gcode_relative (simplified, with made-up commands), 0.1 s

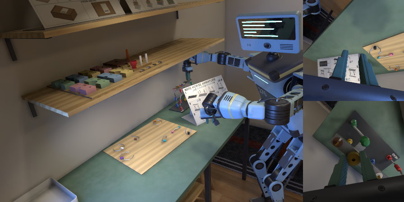R 468 -685 222, 0 0 -100, -25 97 0, 24. L 504 126 228, -12 -52 -84, 98 -18 -3, 22. Base. Camera 839 1295 916, -1 -92 -40, -99 6 -12

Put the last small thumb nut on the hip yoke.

T1 G91 G1 X0.0 Y0.0 Z0.0 A0.0 B0.1 C-2.3 S0.3
